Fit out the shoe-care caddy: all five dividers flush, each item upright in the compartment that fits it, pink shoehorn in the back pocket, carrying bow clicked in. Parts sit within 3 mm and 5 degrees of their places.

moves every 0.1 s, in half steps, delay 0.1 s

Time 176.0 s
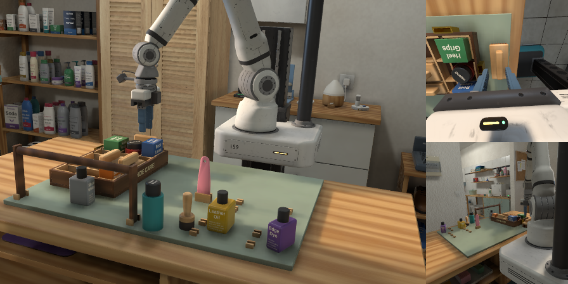C516 R451591581500600500531500595037e506462606

R503508506
R500504502
hold
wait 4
R500518502
R500536502
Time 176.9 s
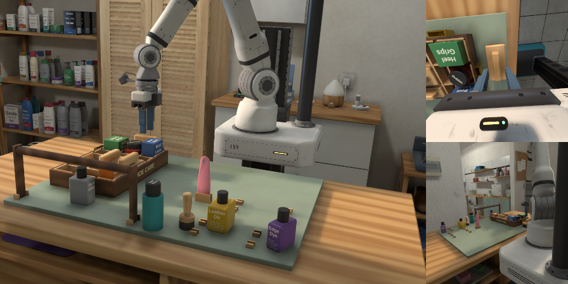C516 R451593582500600500534500594037e506462606

R500542500
R500534500
R500520500
R500510500
hold
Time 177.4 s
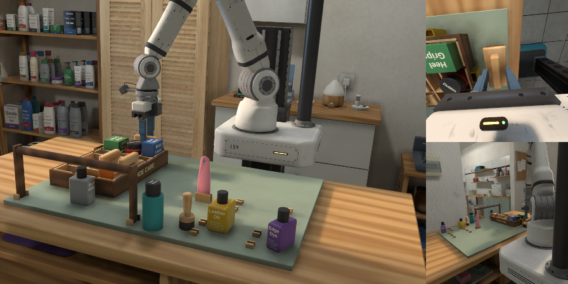C516 R451601582500600500534500594037e500465604

hold
R500500500500500500475
hold
hold
hold
